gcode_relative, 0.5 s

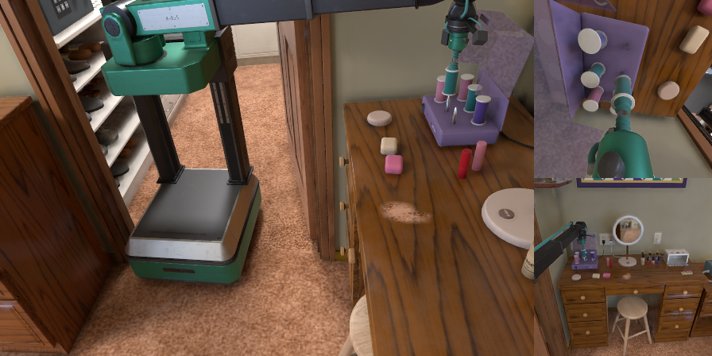R 250 931 167, 0 0 -100, 48 -88 0, 0. Camera 1270 693 608, -77 -21 -60, -17 98 -12

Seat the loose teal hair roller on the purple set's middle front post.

G91 G1 X0.0 Y1.6 Z-23.0
